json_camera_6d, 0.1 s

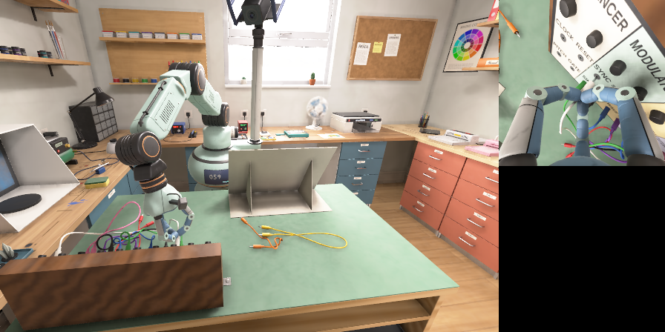R -193 189 601, 25 91 33, -88 35 -31, 2, tips 0 -9 133, 6 4 130, -8 7 133. Base. Camera 1339, 1 -93 -38
{"arm": {"position": [-0.193, 0.189, 0.601], "rotation": [0.395, 0.213, -0.893, -0.884, 0.352, -0.307], "gripper": 0.002, "thumb": [0.000, -0.009, 0.133], "index": [0.006, 0.004, 0.130], "middle": [-0.008, 0.007, 0.133]}, "base": [0.000, 0.000, 0.000]}

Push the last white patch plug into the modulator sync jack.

{"arm": {"position": [-0.194, 0.192, 0.603], "rotation": [0.395, 0.212, -0.894, -0.885, 0.351, -0.307], "gripper": 0.000, "thumb": [0.000, -0.004, 0.130], "index": [0.004, 0.002, 0.129], "middle": [-0.003, 0.002, 0.129]}, "base": [0.000, 0.000, 0.000]}
